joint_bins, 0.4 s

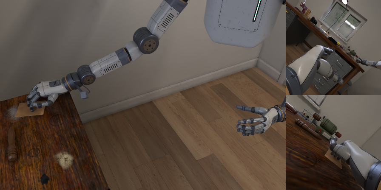R joints 24 26 43 39 -8 1 8, 472 -638 852, 39 -45 -80, 53 -60 60, 0, tips 53 89 71, 21 67 126, 4 67 125, -13 61 121, -27 70 109. L joints -26 26 -17 77 -23 59 106, 252 82 848, 9 -99 -8, -97 -7 -22, 96, tips 15 12 123, 21 -106 124, 4 -106 125, -13 -107 122, -28 -104 102. Torso joints 652. Camera 1001 -31 1538, -71 -25 -66, -33 94 -1

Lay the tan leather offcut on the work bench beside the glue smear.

121 125 120 138 132 124 132 0 128 128 128 128 128 128 128 128 128 128 128 128 128 128 128 128 128 128 128 128 128 128 255 128 128 128 128 128 128 128 128 128 128 128 128 128 128 128 128
